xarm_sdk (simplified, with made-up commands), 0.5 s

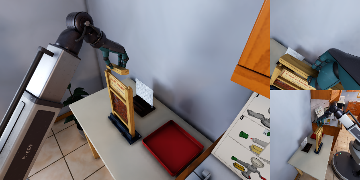R 633 21 430, -1 0 -100, 95 -32 -1, 24, tips 17 32 123, 21 70 123, 4 72 124, -13 71 119, -27 69 108. Base. Camera 229 -440 798, 57 50 -64, 64 -77 -4
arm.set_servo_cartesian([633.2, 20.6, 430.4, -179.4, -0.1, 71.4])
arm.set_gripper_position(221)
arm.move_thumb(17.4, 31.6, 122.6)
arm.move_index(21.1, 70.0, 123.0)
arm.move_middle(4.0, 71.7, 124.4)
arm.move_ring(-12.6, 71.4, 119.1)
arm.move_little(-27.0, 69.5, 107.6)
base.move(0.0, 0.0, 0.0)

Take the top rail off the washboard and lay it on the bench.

arm.set_servo_cartesian([615.0, 60.2, 445.4, -180.2, -0.6, 70.0])
arm.set_gripper_position(80)
arm.move_thumb(13.1, 51.2, 115.2)
arm.move_index(21.0, 69.9, 123.0)
arm.move_middle(5.1, 53.6, 117.6)
arm.move_ring(-12.4, 68.7, 118.6)
arm.move_little(-27.1, 69.3, 107.6)
